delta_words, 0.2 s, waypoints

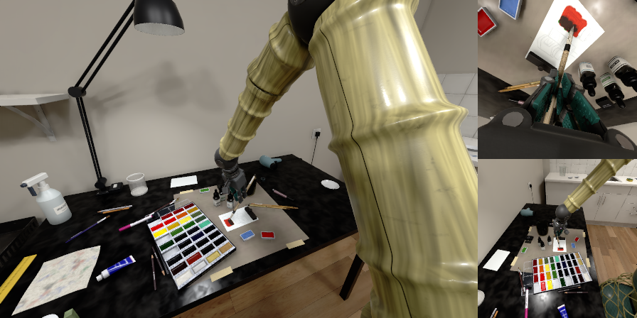R 7 466 624, 23 94 26, -75 -1 67, 10. Base. Camera 561, 0 42 91, 100 0 0

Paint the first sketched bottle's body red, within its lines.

R right 5 down 5 tipnear 1 close 10 B500500500
